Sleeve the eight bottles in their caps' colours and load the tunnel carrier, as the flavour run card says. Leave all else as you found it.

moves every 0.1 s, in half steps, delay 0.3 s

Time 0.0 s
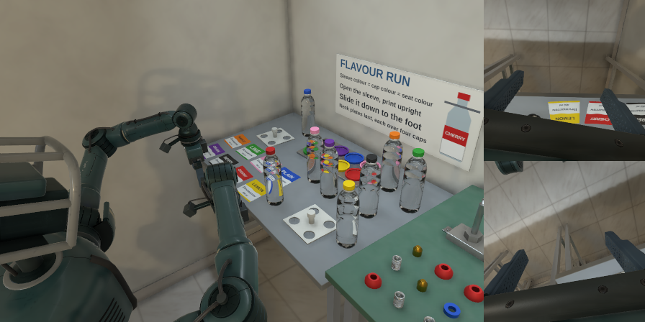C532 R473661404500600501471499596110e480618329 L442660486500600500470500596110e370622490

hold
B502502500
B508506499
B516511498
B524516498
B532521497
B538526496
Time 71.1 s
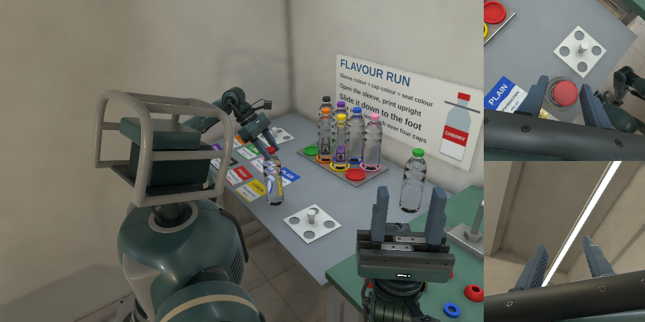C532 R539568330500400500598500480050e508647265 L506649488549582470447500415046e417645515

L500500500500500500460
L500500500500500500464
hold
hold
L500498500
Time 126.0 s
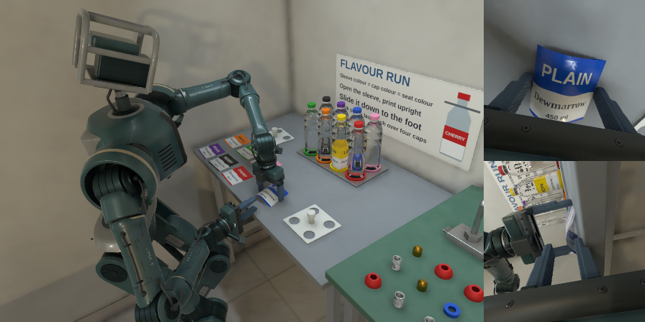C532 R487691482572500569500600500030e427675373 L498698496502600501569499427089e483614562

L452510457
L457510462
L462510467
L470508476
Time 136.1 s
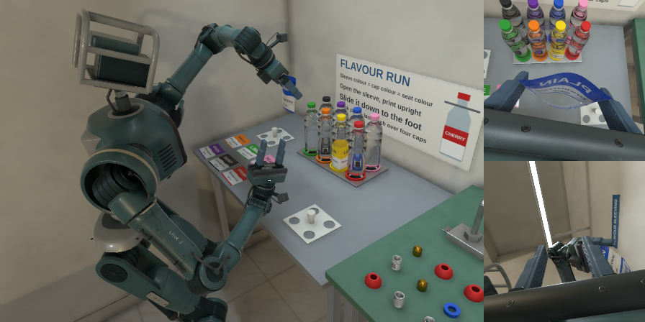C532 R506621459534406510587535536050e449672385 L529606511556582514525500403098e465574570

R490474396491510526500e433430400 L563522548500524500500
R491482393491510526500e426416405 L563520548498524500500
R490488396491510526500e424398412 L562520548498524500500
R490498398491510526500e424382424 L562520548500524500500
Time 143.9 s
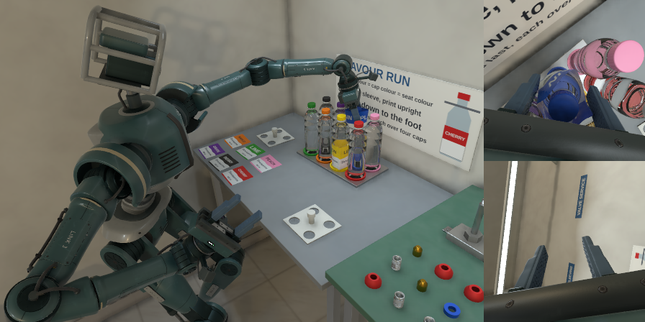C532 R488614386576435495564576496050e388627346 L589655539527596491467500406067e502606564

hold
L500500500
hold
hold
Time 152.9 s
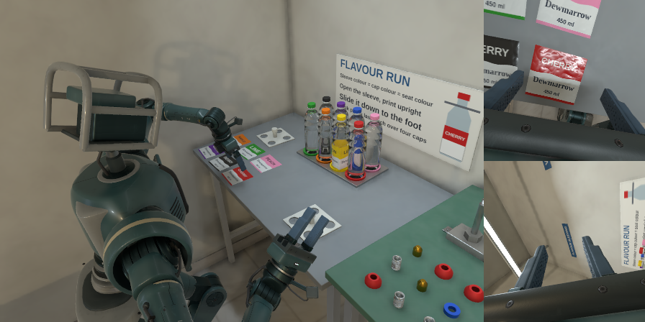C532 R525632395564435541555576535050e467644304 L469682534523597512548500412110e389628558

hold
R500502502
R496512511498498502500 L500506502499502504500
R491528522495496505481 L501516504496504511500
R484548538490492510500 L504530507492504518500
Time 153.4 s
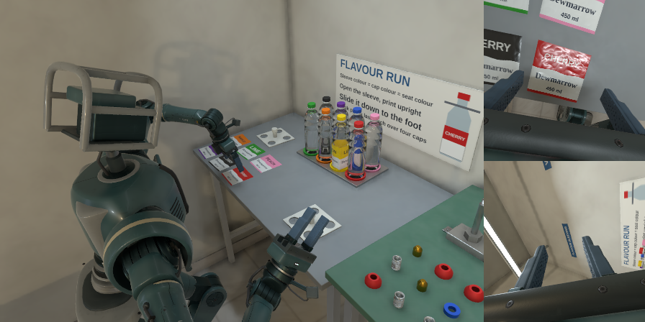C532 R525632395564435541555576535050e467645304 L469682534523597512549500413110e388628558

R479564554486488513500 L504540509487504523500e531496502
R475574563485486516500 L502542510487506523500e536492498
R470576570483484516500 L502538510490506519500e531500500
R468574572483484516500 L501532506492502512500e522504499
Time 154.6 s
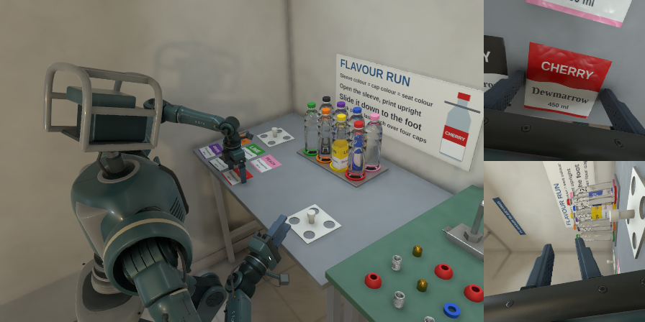C532 R508670435563472573521596518031e470675319 L469698537500600499544499410110e399628558

R458532591483486516500
R466530579485486514500
R473532565488490511500 L500508498
R486540540491494508500 L505508493498498500500
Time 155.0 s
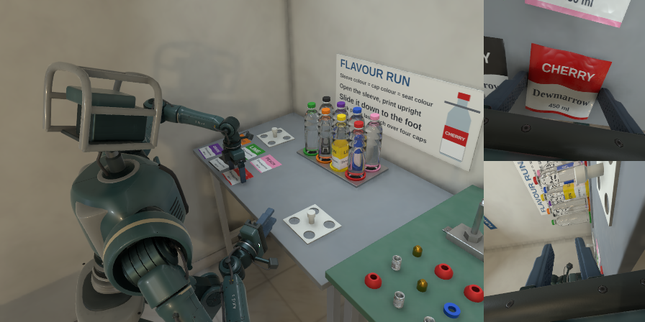C532 R498680457556491582506600506031e475688337 L469698537501600500543499410094e399628558

R494546520e497510515 L511508483
R499538506 L520508469500496500500
R501526504 L532508456500494500500
L533508452498490500500
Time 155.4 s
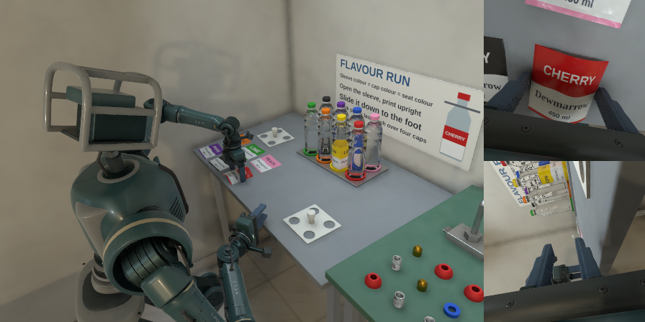C532 R494688467552500585500600500031e476692345 L470698536500600500544499410092e400628558

L524508468
R504504499 L510508488
hold
hold
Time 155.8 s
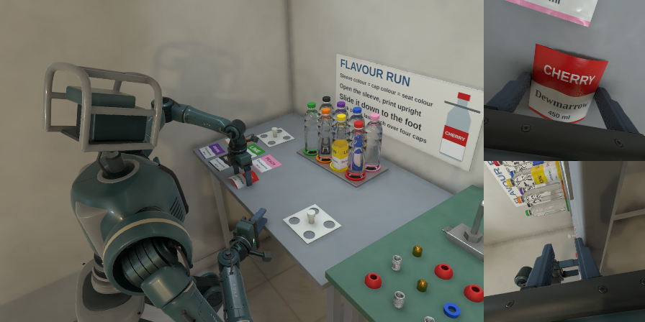C532 R494691467552499586500600500030e475693345 L476698528500600499549499413090e409627557

R502502502500500500500 L502502500500500500500
hold
hold
R502502500 L500502502
hold
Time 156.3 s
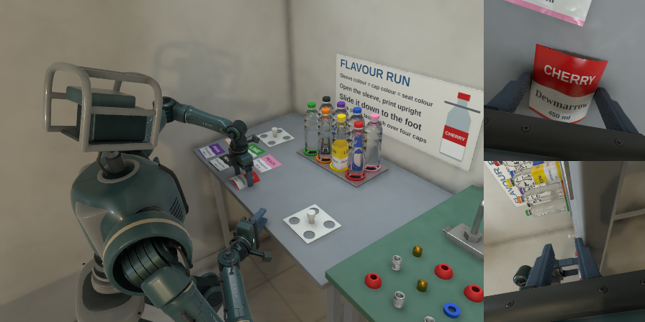C532 R494691467552499586501600500030e475693345 L476698528500600499549499413091e409627557

hold
R504504499 L494506511500504500500
R504504499498500502500 L491508516
R504506499 L507508494498496500500
L527508464498488500500
L544510439500482498500
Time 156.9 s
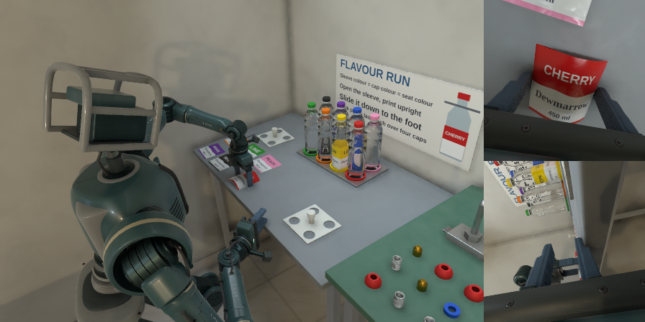C532 R494691467551499586500600501030e475693345 L475698528501600500548499412091e408627557

R504504499 L547510433500478498500
L545510433498474500500
L543510432498472500500e566496474
L542510430500472500500e567496469
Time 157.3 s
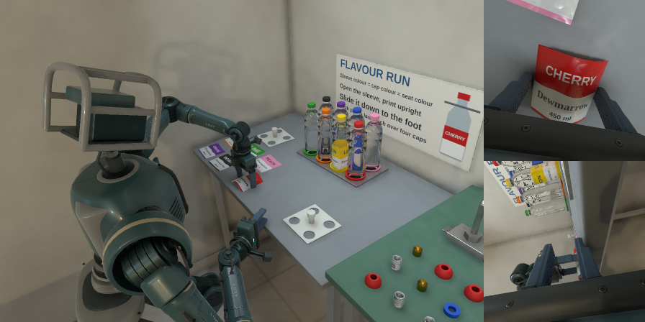C532 R494691467551500586500600500030e475693345 L480698522501600500554499416092e414627556

L539510432500474500500e564498466
L541510432498474498500
L538510430500476500497
L535510427500478500500
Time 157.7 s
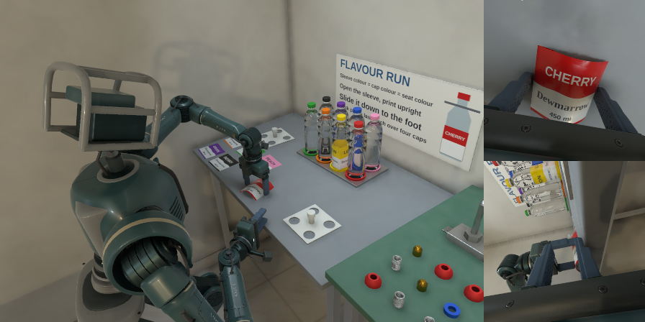C532 R494691467551500586500600500030e475693345 L490698507501600500572499430092e432626548

L531510424498482498504
L523510427498488500500
L509510427498492500500
L494510432
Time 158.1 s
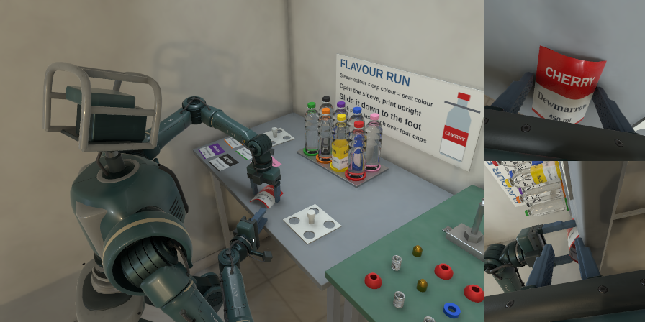C532 R494691467551500586500600500030e475693345 L498698493501600500583499444087e444626540

L482510434496498501500
L475510440
L470510445e515498483
L471510453
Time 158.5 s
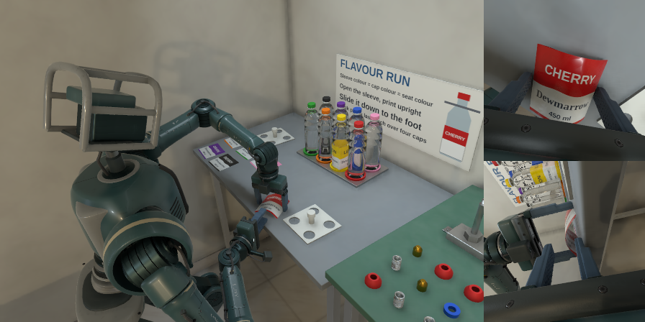C532 R494691467551500586500600500030e475693345 L500698480502600501585499448090e451626533

L476508462
L480508472
L486508481
L491508488
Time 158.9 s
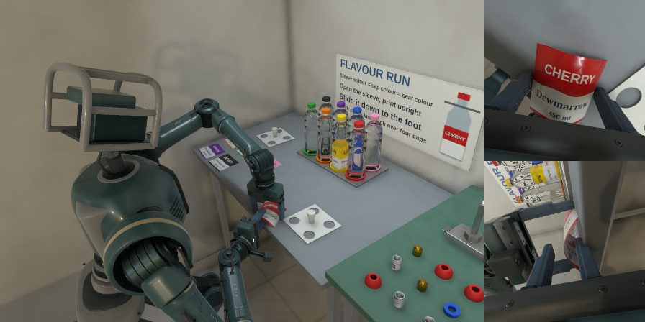C532 R494691467551500586500600500030e475693345 L495698471502600501585499448089e454625530

hold
hold
L495508495
R504506499498502500477
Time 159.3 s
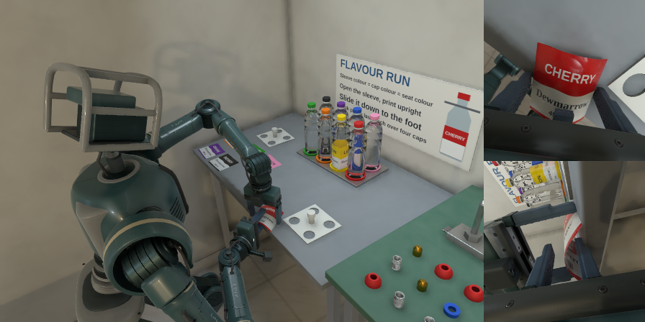C532 R494691467551500586500600500030e475693345 L494698468501600500585499448089e454625529

R505506497
R505506497 L495508497498498500521
hold
R500500500500500498500 L495508497
hold
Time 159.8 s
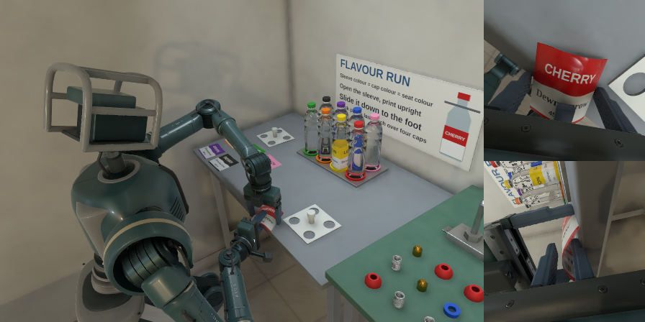C532 R495692467552501586499600500012e475693345 L494698468501600500586499448091e454625529

hold
R500500500
R502496500 L497504503
R504478501507504496500 L500484508504504501500
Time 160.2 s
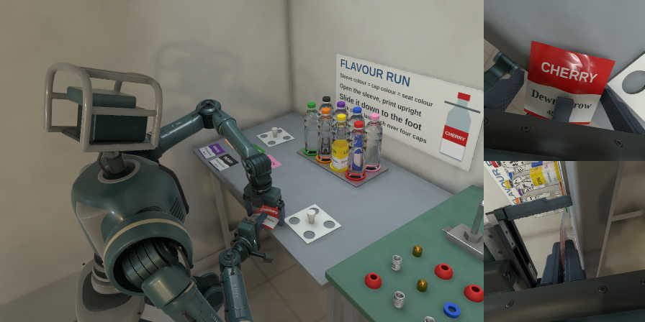C532 R494692467552500586500600499005e475693345 L494698467502600499586498449110e454625529

R507460503514506491500 L504462511509506502500
R507448505516506490500 L510448510508506498500
R511442506518508488500 L514448507507508496500
R512438508519508486500e499508523 L514446509507508496500
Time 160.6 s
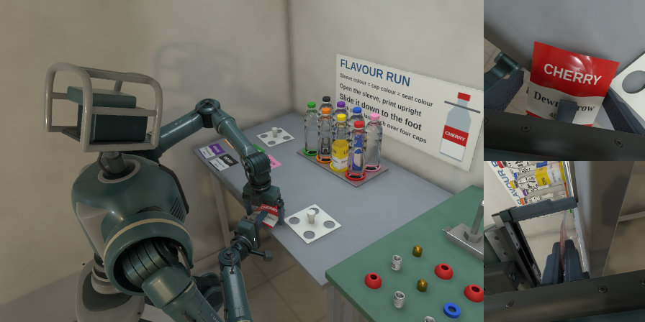C532 R495687467554494584504600505005e474694346 L494694469502600502585500447110e454623529

R514436507521508485500e504506526 L516440509509508494500
R516432509521508485500 L519434510509510494500
R518430508521510483500 L519430510509510494500
R520426508522510481500 L519426510509510494500
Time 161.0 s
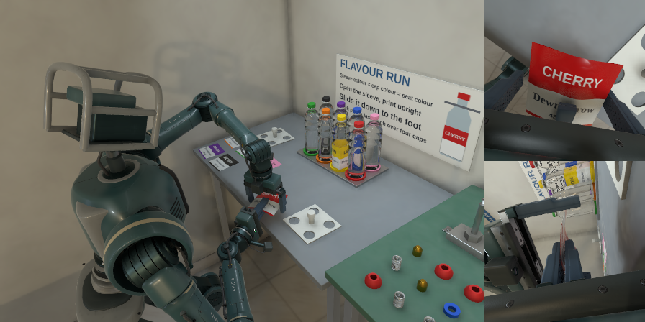C532 R498674469557477579514597519005e474696351 L497682470506600507581500442110e453615528

R519426510524510480500 L521426510509510492500
R521428512524510480500 L522426509509510492500
R521428512524510478500e522494546 L523428511510510492500
R522430509524510478500 L523430511510510492500
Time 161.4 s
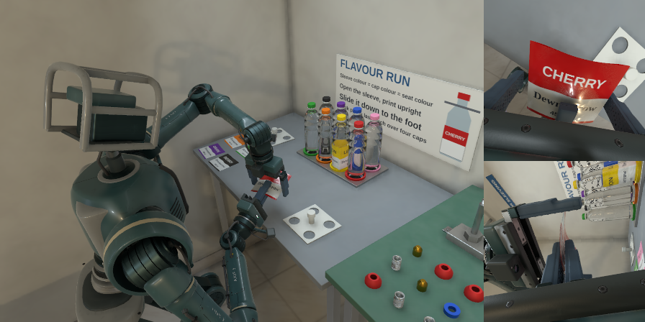C532 R502660470558459570527591531005e475697356 L501668472510599513577500436110e452609527

R521432512522510477500 L525432511509510492500
R523434511522512477500 L525434511508510490500
R523436511524512477500 L525440513508510490500
R523442511521510475500 L525444513508512490500
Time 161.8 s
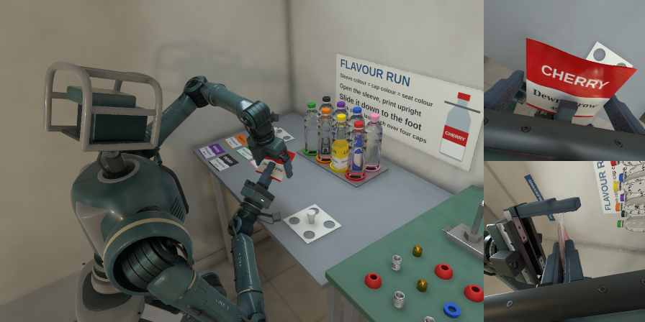C532 R507642473553436555546577545005e480696370 L506650475519596519571500430110e450600523

R523446513519510475500 L525448513508512490500
R525450513520510477500 L525452513508510490500
R523454513519510475500 L525456513508510490500
R523462511519510475500 L525462513508510490500
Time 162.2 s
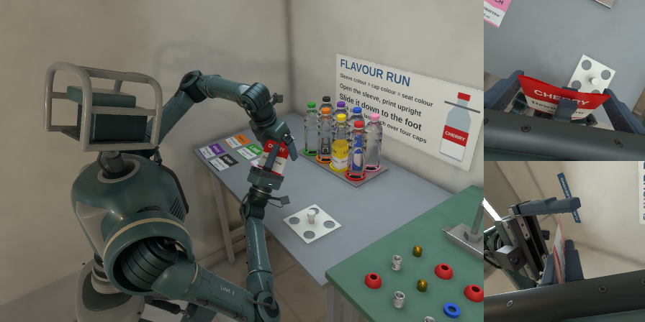C532 R511630475545421540560561552005e484692378 L511639478526594523566500425110e449596522

R521466512519510475500 L525466513508510490500
R521470512517510476500 L523470513506510490500
R521476512516508478500 L523476513506510490500e491488498
R519482512514508479500 L523480513506508490500
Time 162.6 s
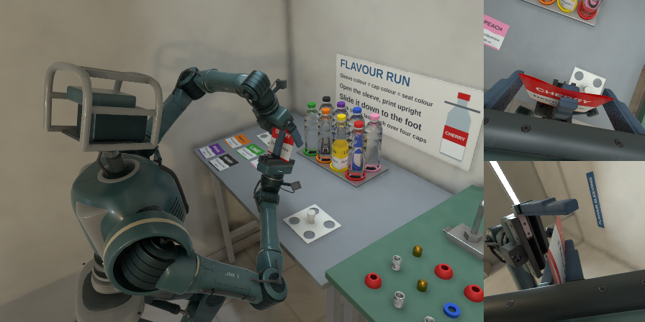C532 R517620478530407522575537554005e491682392 L517629481536590526559500419110e447592520

R517484513512508479500 L521484514507508492500
R519488510512508481500 L521490512505508493500
R517492511512508481506 L521494512504508491500
R517496511511508483500 L519496512505508493500
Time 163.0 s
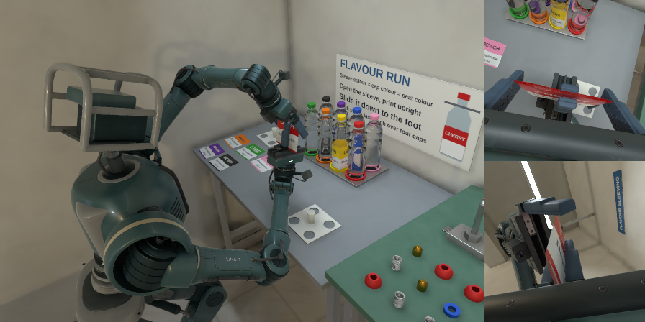C532 R521615481514401510584517552005e493674403 L522624484543586528554500416110e446591520

R514496509507506486500 L517498511503506495500
R507498505504504491500 L511500506501502496500
hold
hold
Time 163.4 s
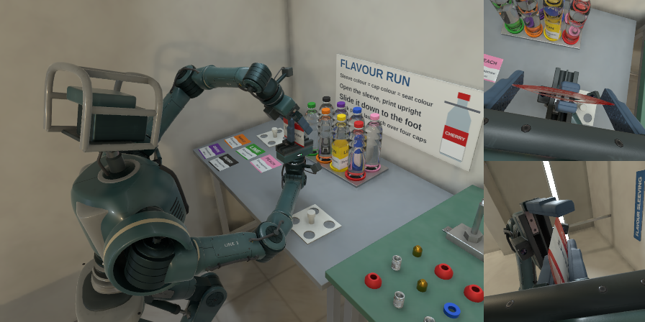C532 R524614483501400501588502548011e492665414 L526623487549583528549500413110e446592521

hold
hold
hold
L498500500500502500500
R500500500500500500514 L498500502500504500492
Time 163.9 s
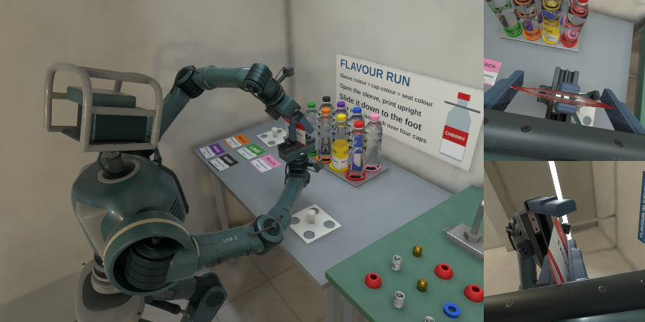C532 R524614483500400501588500548011e492664415 L527623487550582528549500413110e446592521

hold
hold
hold
hold
hold
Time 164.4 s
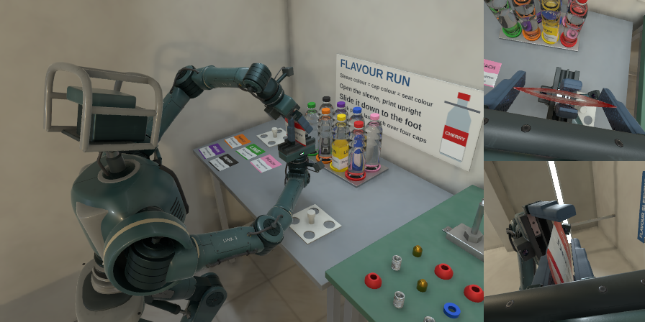C532 R524614483500400501588500548024e492664415 L527623487551582527547500412102e445592522

R500500500500500500527
hold
hold
hold
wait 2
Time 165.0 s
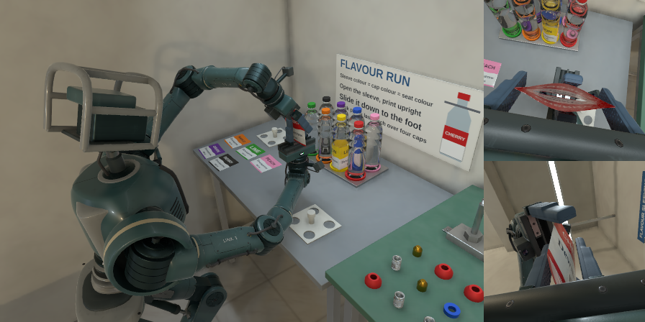C532 R524614483500400501588500548041e492664415 L527623487551582527547500412102e445592522

L500500500500500500497
R500502500 L500500500500500500497
R500504500
R500504500
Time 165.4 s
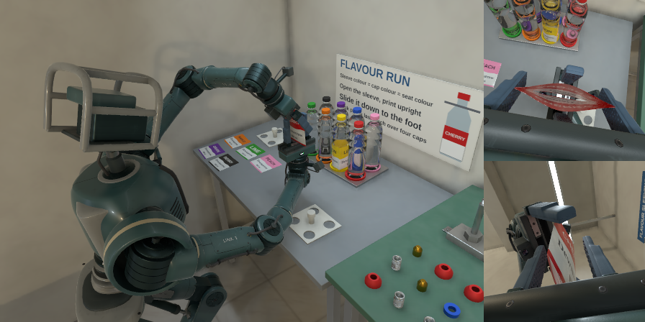C532 R524614483500400501588500548052e492664415 L527623487551582527547500412099e445592522

R500504500 L500500500500500500497
R500506500 L500500500500500500509
R500506500
hold
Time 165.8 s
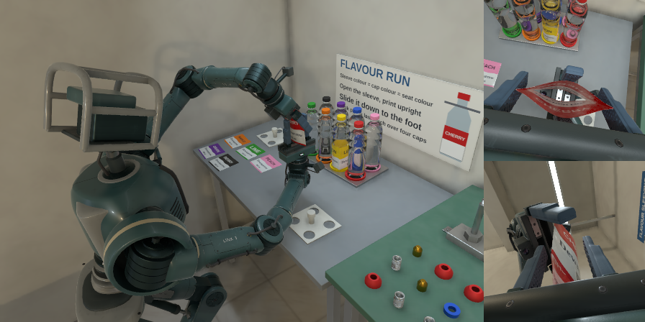C532 R524615483500400500588500548052e492664415 L527623487551582527547500412096e445592522

hold
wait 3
R500502500 L500494500
R500506500500500500518 L500486500
R500510500 L500476500
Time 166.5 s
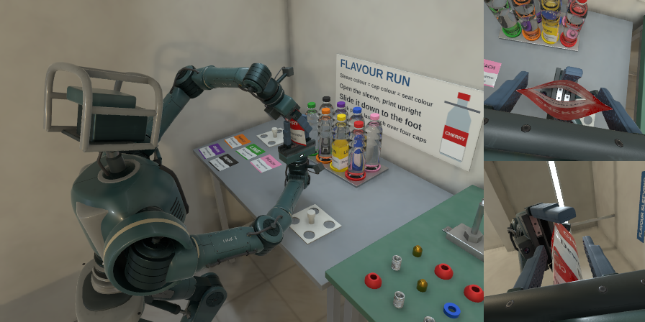C532 R524615483500400501588500548052e491665415 L527623487550582527547500412098e445592522

R500512500 L498468500
R500514500 L498460500
R500514500 L500452498
R500514498 L502450498
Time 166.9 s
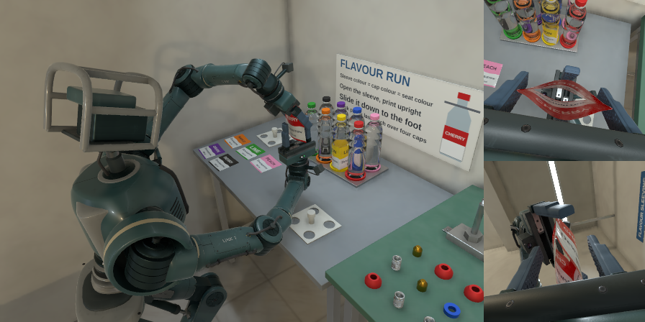C532 R524617483500400501588500548070e491665416 L527618487550582527547500412098e445590521

R499516494498500502500 L502452500
R493516479497500507500 L505458505500502500500
R485510458494498511480 L510466510500504500500
R479508441491498514500 L520480518500508500500
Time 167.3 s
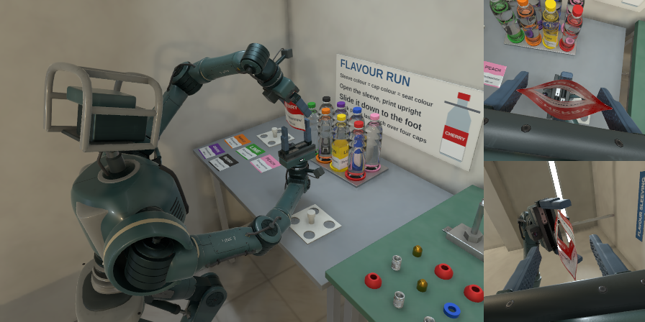C532 R524620483500400501588501548070e490667415 L527608487550582527547500412098e444587517

R477508431489498517500 L526490525500510500500
R477506421490498519500 L534502534500514500500
R476506407489498523500 L546510541500518500500
R480508398487498525500 L554516550500522498500
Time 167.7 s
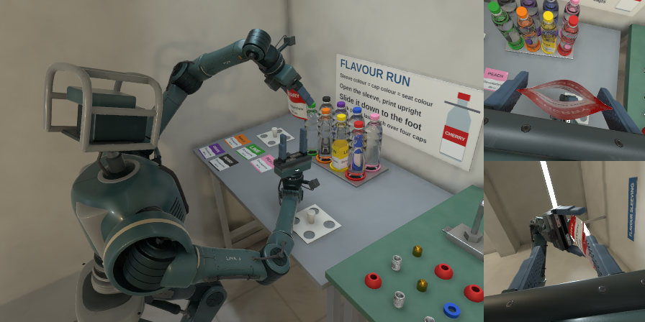C532 R520623471511401508587514548052e494678394 L531602491552582524542500409098e445587516

R487508394487498523500 L556520553500522498500
R498510394487498523500 L554518552500522500500
R506510394487498523500 L548516543500520500500
R512512395487498525500e468472372 L538512533502516498500
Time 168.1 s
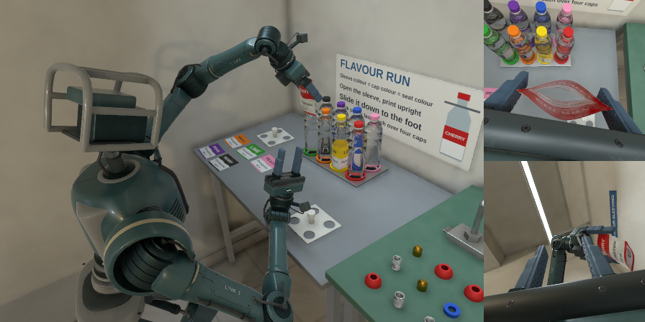C532 R517625450529406518581535547050e490686365 L541606502555582516528500404098e448592518

R518512396487498525500e464452371 L525510523502510498500
R522514395489498525500e461436373 L515504513500506500500
R524514395489498525500
R523514397487498525500
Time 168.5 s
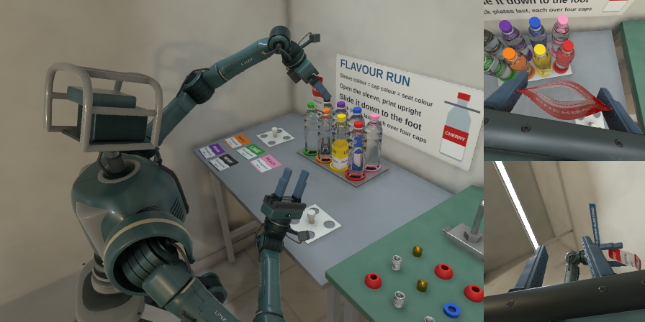C532 R520628427546416529572555543050e483681336 L550609509557582509516500401098e452596517

R518514402487498523500
R513512415490500519500 L500500500
R507508439493500514500
R504504462496500509500
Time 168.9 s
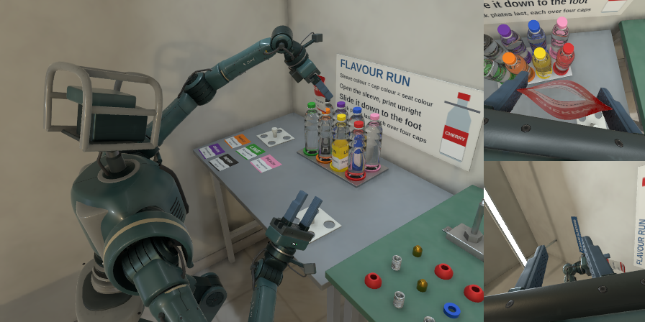C532 R524631404560430539559571537050e472659311 L550609510557582509515500401098e453596516

R503502483
hold
L500500500
hold
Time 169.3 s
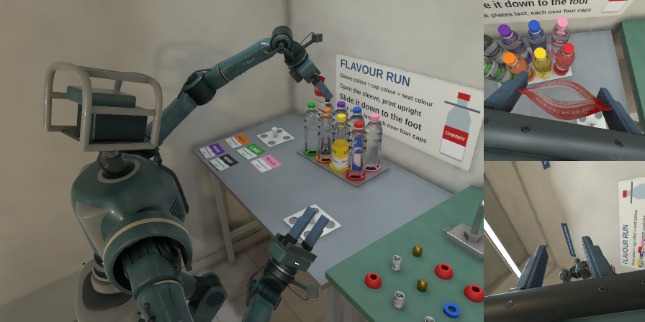C532 R525632395565436542554577534050e467644304 L550609510557582509515500401098e453596516

L498500500
L493500506500498500500 B502500497
L486500509 B504501494
L481500514500496500500 B506501491
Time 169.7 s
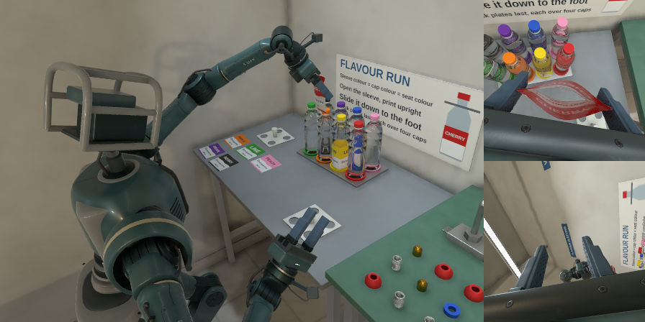C532 R525632395565436541554577534050e467644304 L550609510557582509515500401098e453596516

L473500518500494500500 B507501489
L465500520500494500500 B509502486
L462500523500494500500 B510502483
L459500527500492500500 B512502481
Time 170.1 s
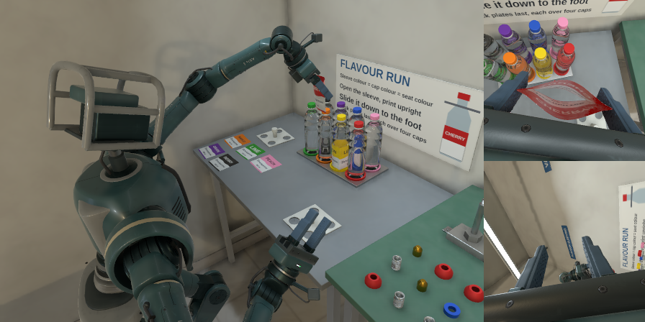C532 R526632394565436540555577533050e467644304 L550609510557582509516500401098e453596519

L455500528500492500500 B513502480
L451500529500492502500 B514502479
L449502531500492502500 B514502478
L449500529500492500500 B514503477
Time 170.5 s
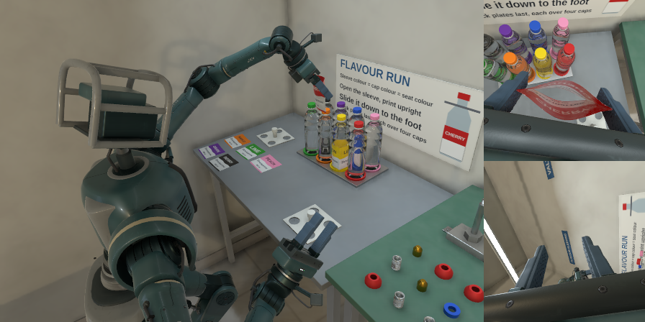C532 R529632389568436536557577530050e464644303 L550609510557581509516500401098e456596530

L449500529500492500500 B513503478
L451500531498492500500 B513502479
L455500528498492502500 B513502480
L458500523500492502500 B512502481
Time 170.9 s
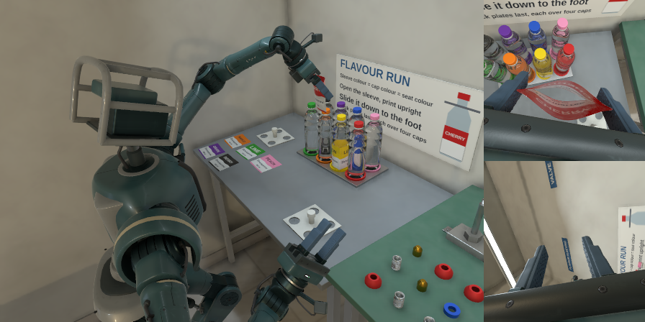C532 R532632383570436531559577526050e461644302 L550609510557582509515500401098e461597539

L462500523500494500500e468498523 B510502483
L467500519500494500500 B509501486
L473500516 B508501488
L482500512500496502500 B506501491
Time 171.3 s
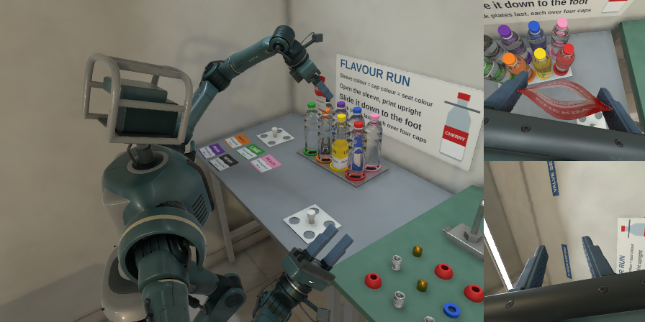C532 R534632378572436527560577522050e459645302 L551609510557582508515500401098e465597544

L488498509 B504501494
L493498504
hold
L500500500
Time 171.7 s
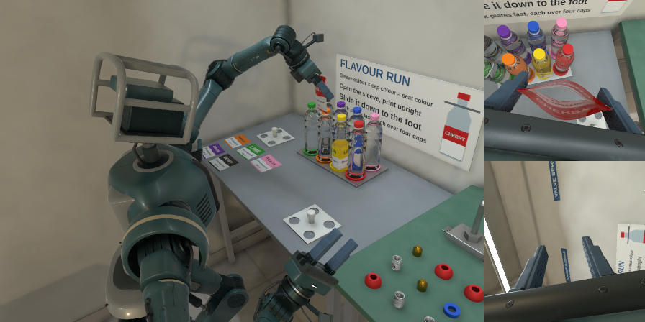C532 R535632376572436525561577521050e458645301 L551609510556582509515500401098e468598546

hold
hold
L506504501500502500500
L513510503500506500500
L522516508500510500500
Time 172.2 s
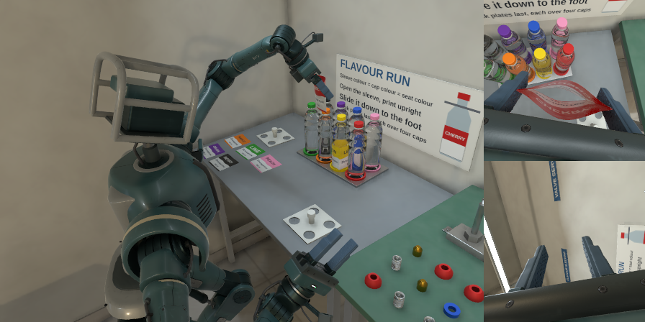C532 R535632376572436525561577521050e458645301 L551609510556582509515500401098e468598546

L531522510500514500500
L539530512500518500500
L546532513500520498500
L544530513500520498500
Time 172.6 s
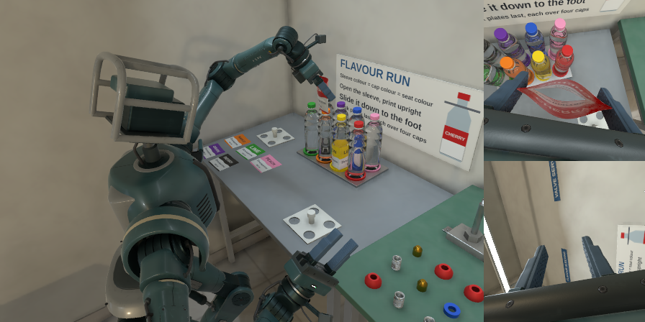C532 R535632376573436525561577521050e458645301 L555611511557582505509500400098e469600547

L535526511500516500500
L524520507500512500500
L515512503500508500500
L509504502
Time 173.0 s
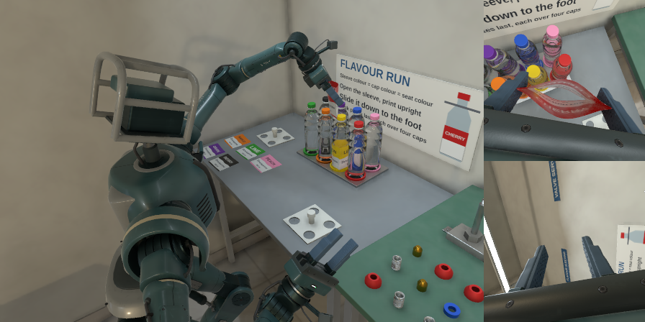C532 R535632376573436525561577521050e458645301 L564618514557582497495500400098e473605547

hold
hold
hold
hold
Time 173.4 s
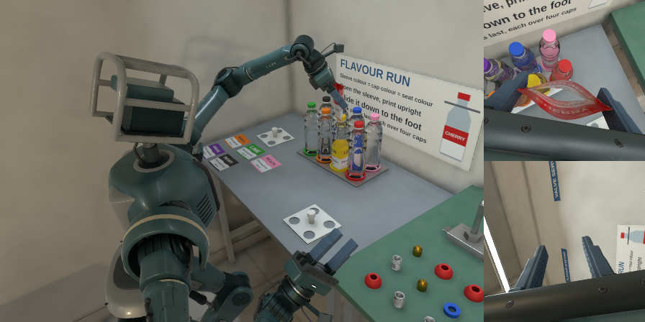C532 R535632376573436525561577521050e458645301 L567620515557582494490500400098e474606546

L507504496504500499500
L516508490510500500500
L527512484519500502500
L539516479527498502500
L546518476531498502500
